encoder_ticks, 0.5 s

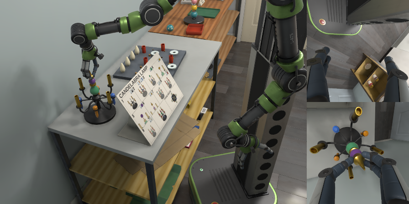R joints 2 49 37 -21 -100 -58, 722 -256 1038, 15 21 -97, 57 78 26, 17, tips 0 -17 144, 12 17 146, -12 17 146. L joints 1 -26 71 -1 -109 -1, 20 222 752, -39 0 -92, -92 0 39, 126, tips 0 75 145, 12 -74 147, -12 -74 147. Torso joints 809. Base. Camera 560 1006 1810, -9 -78 -62, -98 17 -7
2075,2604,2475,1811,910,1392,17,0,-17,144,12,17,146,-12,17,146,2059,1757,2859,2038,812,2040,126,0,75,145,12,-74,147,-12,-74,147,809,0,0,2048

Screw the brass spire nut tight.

2077,2608,2467,1852,863,1538,2,0,3,135,12,1,139,-12,-1,139,2059,1757,2858,2038,812,2040,126,0,75,145,12,-74,147,-12,-74,147,809,0,0,2048
